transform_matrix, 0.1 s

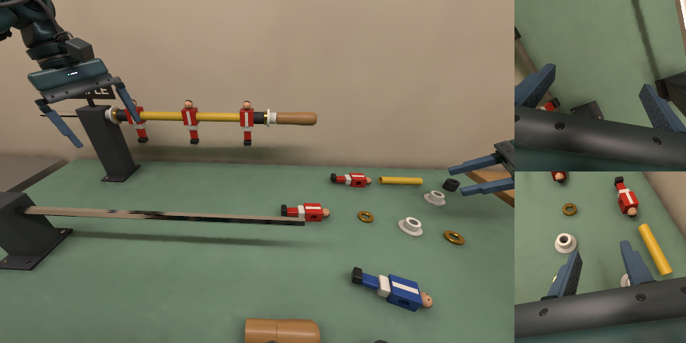R 506 -427 115, 27 75 -61, 96 -16 23, 51. L 500 350 219, 5 -21 -98, -80 58 -17, 110. Base. Head 4 33. Camera 118 6 373, 83 5 -55, 7 -100 0
right matrix: -0.076 0.960 0.268 0.506 0.647 -0.157 0.746 -0.427 0.758 0.230 -0.610 0.115; gripper: 0.051
left matrix: -0.599 -0.799 0.050 0.500 -0.788 0.577 -0.215 0.350 0.143 -0.168 -0.975 0.219; gripper: 0.110
base: 0.000 0.000 0.000
head: 0.065 0.580

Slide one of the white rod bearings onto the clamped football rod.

right matrix: 0.022 0.943 0.333 0.520 0.593 -0.280 0.755 -0.442 0.805 0.181 -0.565 0.101
left matrix: -0.599 -0.799 0.050 0.500 -0.788 0.577 -0.214 0.350 0.143 -0.168 -0.975 0.219
head: 0.065 0.578
